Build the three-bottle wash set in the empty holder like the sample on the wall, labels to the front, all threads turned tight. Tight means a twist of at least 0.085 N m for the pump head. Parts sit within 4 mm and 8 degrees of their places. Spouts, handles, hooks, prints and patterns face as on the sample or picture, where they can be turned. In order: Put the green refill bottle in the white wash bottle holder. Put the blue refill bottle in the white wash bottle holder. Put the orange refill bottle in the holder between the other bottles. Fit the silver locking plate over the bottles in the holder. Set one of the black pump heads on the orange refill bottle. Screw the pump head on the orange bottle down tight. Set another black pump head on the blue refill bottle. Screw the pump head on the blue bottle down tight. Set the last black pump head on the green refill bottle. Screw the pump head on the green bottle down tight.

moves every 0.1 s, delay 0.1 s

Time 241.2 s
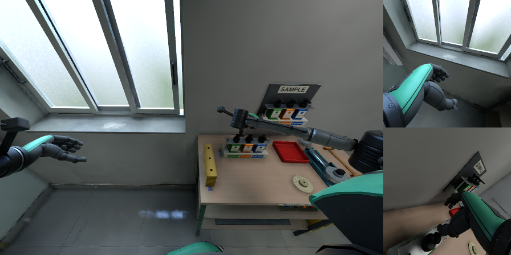C541 R571608373523595521571469564054t517513624i524582625m506583625r490540566l478539559e606556292 L408588316542582538567500425064t515493624i521414625m504414626r488413621l472411609e375539199

R498501487499502500500t498499500
R496501488499502500500
R497496492t498498500
R500490499500501500500
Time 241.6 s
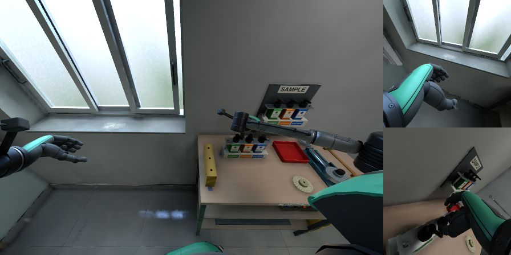C541 R571608368523595520572469562054t515513624i524582625m506583625r490540566l478539559e607555290 L408588316542582538567500425064t515493624i521414625m504414626r488413621l472411609e375539199

R499488501498500502500
R496491497495500505500t500499500
R493494492493500508500t501499500
R490497489492500511500
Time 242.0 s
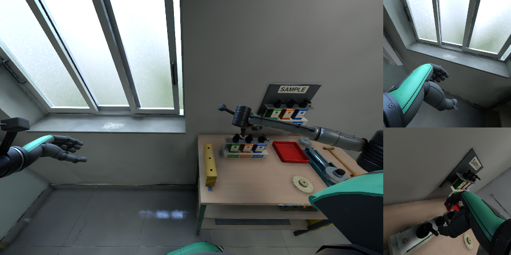C541 R570605367519597515574476563055t514512624i524582625m506583625r490540566l478539559e608554290 L408588316542582538567500425064t515493624i521414625m504414626r488413621l472411609e375539199

R489498489491500511500
R490499490492500509500
R493499492493500507500
R495499494495500506500
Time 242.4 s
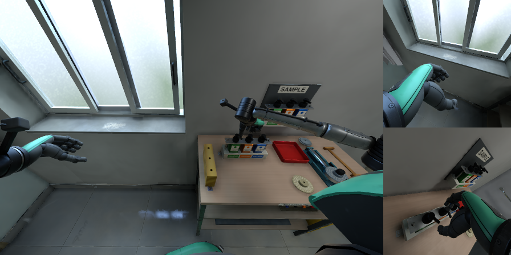C541 R565604362505600504576494565056t515511624i524582625m506583625r490540566l478539559e609552289 L408588316542582538567500425064t515493624i521414625m504414626r488413621l472411609e375539199

R497500496497500504500
R498500498
hold
hold
R499500501t500501500i500499500m500499500
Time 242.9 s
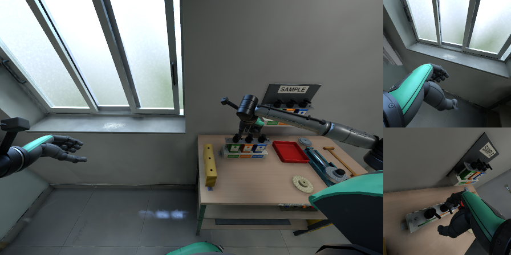C541 R563604360500600500576500565056t515511624i524582625m506583625r490540566l478539559e610552289 L408588316542582538567500425064t515493624i521414625m504414626r488413621l472411609e375539199

R495502506500499500500t500505500i500495500m500495500e496500505
R491505511500498500500
R489510513500497500500t500505500i500495500m500495500
R490515511500497500500t500504500i500496500m500496500
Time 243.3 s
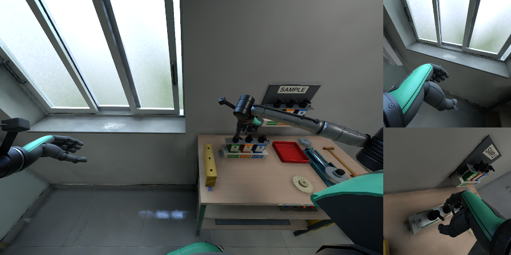C541 R561606364500600500575500566048t515515624i524578625m506578625r490540566l478539559e608553291 L408588316542582538567500425064t515493624i521414625m504414626r488413621l472411609e375539200

R494519507500497500500i500499500m500498500
R498521503t500510499i500495500m500495499r500500498l501500498
R500521500500498500500t500501500i500499500m500499500r500500501l501500500
R501518499t500507499i500495499m500496499r500500499l500500499
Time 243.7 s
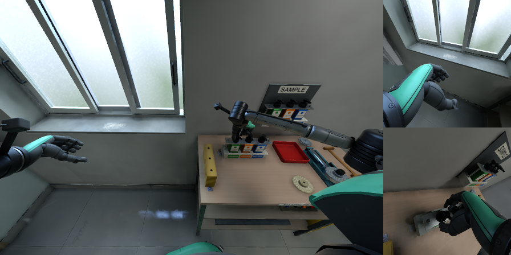C541 R558614366500600499572500569036t515522624i524573625m506573625r490540565l479539559e605556293 L408588316542582538567500425064t515493624i521414625m504414626r488413621l472411609e375539199

R500510499t500496500i500502500m500502500r500500501l500500501
hold
R500500500
hold
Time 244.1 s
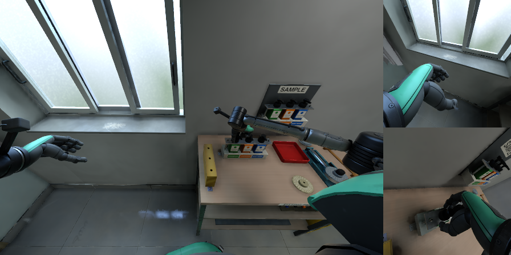C541 R558618366500600500572500570039t515520624i524574625m506575625r490540566l479539559e605558293 L408588316542582538567500425064t515493624i521414625m504414626r488413621l472411609e375539199

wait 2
Rt500505500i500495500m500495500
Rt500510500i500490500m500490500
Rt500505500i500498500m500499500
Rt500499500i500499500m501500500
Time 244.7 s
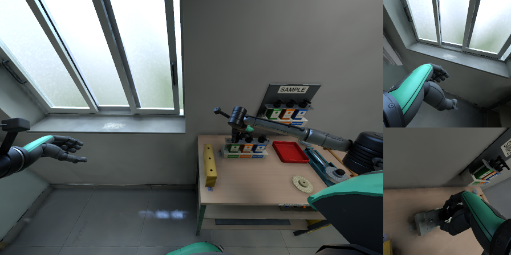C541 R559618366500600500572500570028t515525624i524569625m506568625r490540566l479539559e605558293 L408588316542582538567500425064t515493624i521414625m504414626r488413621l472411609e375539199

Rt500497500m500496500
Rt500505499i499495499m500495499r500500499
Rt501515497i499492498m499493498r500500497l500500497
Rt502521495i499489498m500492497l501500497
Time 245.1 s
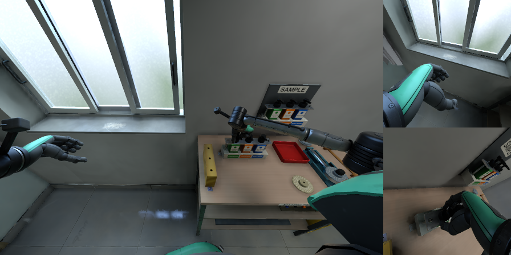C541 R559618366500600500572500570026t515526624i523568625m506567625r490540565l479539559e605558293 L408588316542582538567500425064t515493624i521414625m504414626r488413621l472411609e375539199

Rt501515496i499492498m500494497r500500497
Rt501515496i499490498m500492497r500500497l501501498
R500499500500509500500l500500498
R500500501500527501500t501516495r500500497l500500498
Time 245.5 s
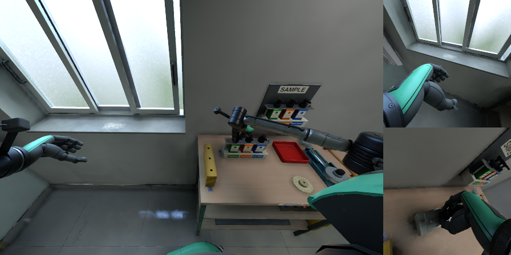C541 R559618366500600500573500569024t515528624i524567625m506566624r490540562l479540556e605558293 L408588316542582538567500425064t515493624i521414625m504414626r488413621l472411609e375539199

R499500501500541501500t502517495i498490497r500500497l500500498e472514521
R499500500500545500500m500492497l500501498
R499500500499545499500t504518495m500491497r500501497l500501498e467509521
R499500500499546500500l500501498e470491524
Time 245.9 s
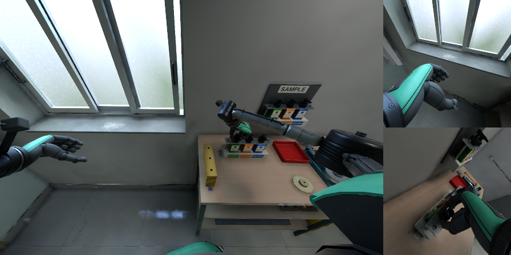C541 R558618366499600500598501519023t513528624i524566625m507566624r490540559l479540553e595562299 L408588316542582538567500426064t515493624i521414625m504414626r488413621l472411609e375539199

R500500500500536500500t506519495e479481521
R500499499500518500500t510518495m499489496r499501499l500501499
Rt514519495m498488496
Rt516519495r500502499
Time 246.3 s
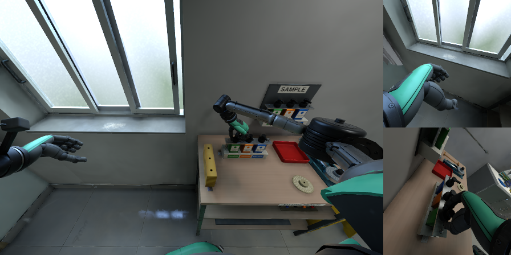C541 R558618366499600500598501479023t507528623i524564625m507568625r490541556l478541551e586558306 L408588316542582538567500426064t515493624i521414625m504414626r488413621l472411609e375539199

R500500499500501500500
Rt516519494
hold
Rt508510498i499496499m500494498
R500499499t499500500i500499500m500499500
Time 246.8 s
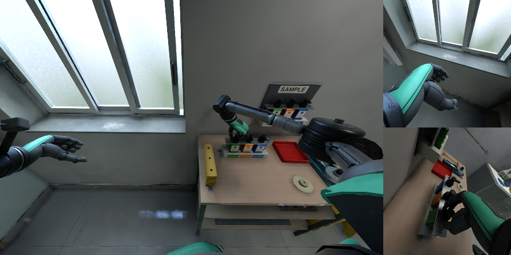C541 R558618366499600500598501478023t510528623i524565625m506567625r490543556l478542551e586558307 L408588316542582538567500425064t515493624i521414625m504414626r488413621l472411609e375539199

Rt498499500i500501500m500501500
Rt499499500i500502500m500501500
Rt500499500i500502500m500502500
Rt501498500i500503500m500503500
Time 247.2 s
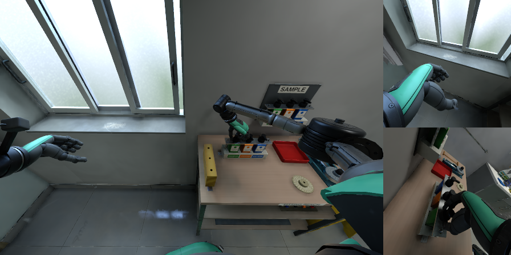C541 R558618366499600500598501478027t508526624i525567625m506569625r490543556l478542551e586558307 L408588316542582538567500425064t515493624i521414625m504414626r488413621l472411609e375539199

Rt503491500i499509500m500508500r500498504l501498502
Rt505492501m500506500l501497503
Rt505494501r500498507l500498505
hold
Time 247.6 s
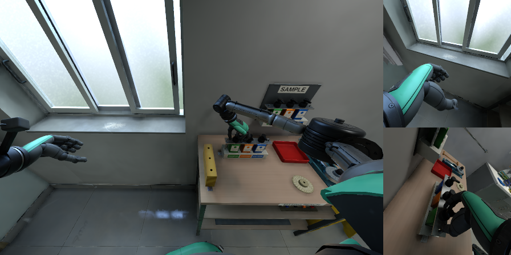C541 R558618366499600500597501478042t512518624i524575625m506576625r490541559l479539554e586559307 L408588316542582538567500425064t515493624i521414625m504414626r488413621l472411609e375539199

Rt502500500r500500504l500500503
Rr500500502
Rt501500500r500500502l501500502
hold
R500495500l500500502e501494501
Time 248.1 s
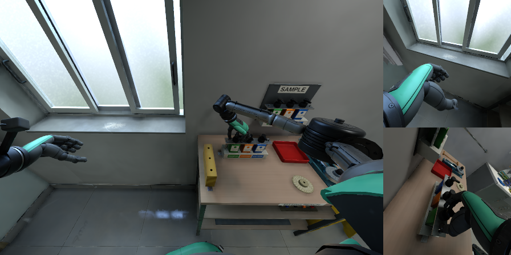C541 R558618366499600500597501478043t514517624i524576625m506576625r490540565l479539558e586559307 L408588316542582538567500425064t515493624i521414625m504414626r488413621l472411609e375539199

R500489500r500500501e502488503
R500481499l500500501e505480503
R500475498e505475504
R500475495e506475502
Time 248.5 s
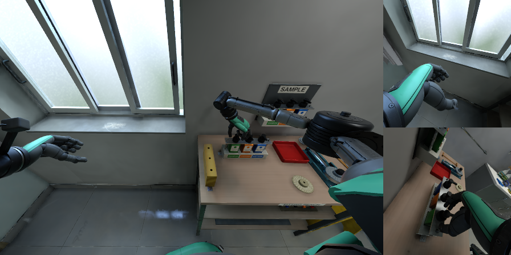C541 R558612366499600500598501478044t514517624i524576625m506576625r490540566l479539559e587554308 L408588316542582538567500425064t515493624i521414625m504414626r488413621l472411609e375539199

R498484490e507482499
R498493489e506490498
R499498494
R500499498
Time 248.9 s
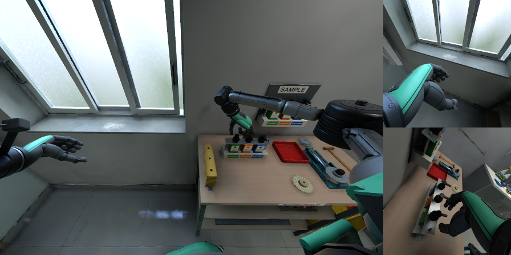C541 R557606363499600500598501478044t514517624i524576625m506576625r490540566l479539559e590546308 L408588316542582538567500425064t515493624i521414625m504414626r488413621l472411609e375539200

hold
hold
R504497498501497500500t501495500i500506500m500506500
R508493495502494500500t501490500i500510500m500510500
R512490491503491500500m500509500
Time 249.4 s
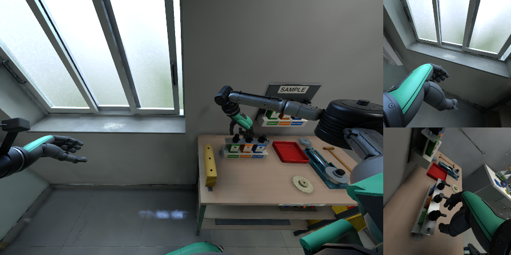C541 R558606362499600500598501479046t515516624i524577625m506577625r490540566l479539559e591546307 L408588316542582538567500425064t515493624i521414625m504414626r488413621l472411609e375539199

R516487488504488499500
R520484485504486499500
R522482483505484500500
R523482483506483500500
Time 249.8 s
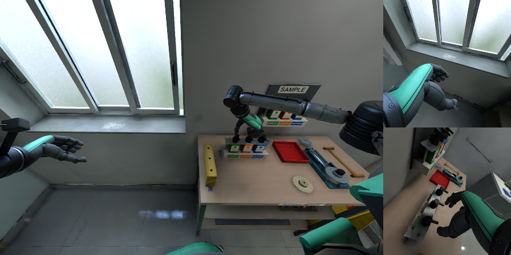C541 R564601358499600506600501496063t515507624i524586625m506586625r490540566l479539559e601543300 L408588316542582538567500425064t515493624i521414625m504414626r488413621l472411609e375539199

R523482483506483500500
R523482483505483501500
R524482483505483501500
R524481483505483501500
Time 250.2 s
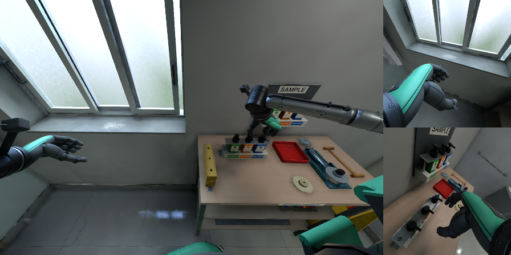C541 R574593351496599514598501521063t515507624i524586625m506586625r490540566l479539559e615539284 L408588316542582538567500425064t515493624i521414625m504414626r488413621l472411609e375539200

R523481483505484502500
R521483485505485502500
R519486487504487502500
R515489490503490502500e506501461
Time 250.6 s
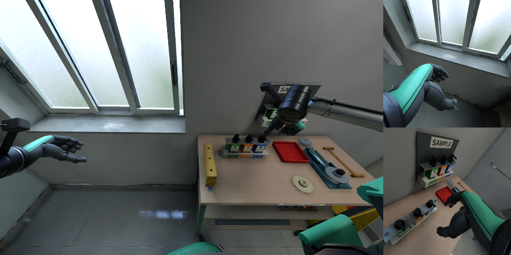C541 R584585344490598520590500544064t515507624i524586625m506586625r490540566l479539559e624536262 L408588316542582538567500425064t515493624i521414625m504414626r488413621l472411609e375539200

R510492493502493501500
R505496497501496501500
hold
R500500500500500500500
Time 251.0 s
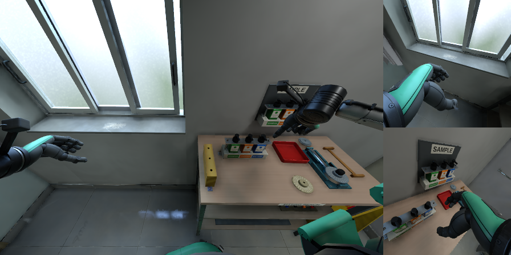C541 R588582341486597522584500553064t515507624i524586625m506586625r490540566l479539559e626536249 L408588316542582538567500425064t515493624i521414625m504414626r488413621l472411609e375539200

hold
hold
hold
hold
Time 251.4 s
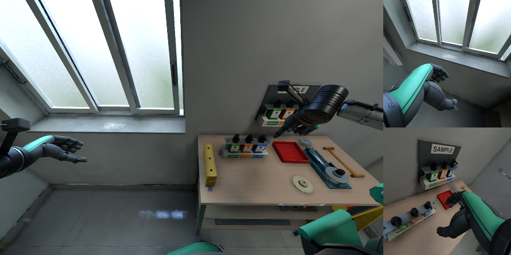C541 R588582341486597522584500554064t515507624i524586625m506586625r490540566l479539559e626536249 L408588316542582538567500425064t515493624i521414625m504414626r488413621l472411609e375539200

hold
hold
hold
hold
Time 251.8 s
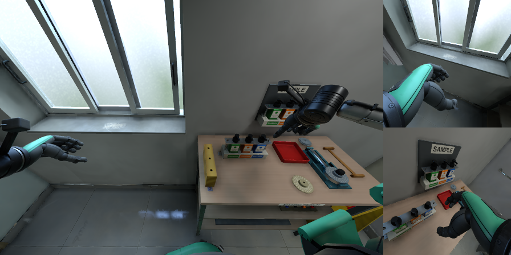C541 R588582341486597522584500553064t515507624i524586625m506586625r490540566l479539559e626536249 L408588316542582538567500425064t515493624i521414625m504414626r488413621l472411609e375539200

hold
hold
hold
hold
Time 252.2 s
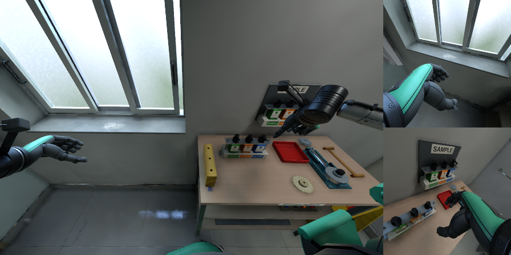C541 R588582341486597522584500553064t515507624i524586625m506586625r490540566l479539559e626536249 L408588316542582538567500425064t515493624i521414625m504414626r488413621l472411609e375539200

done
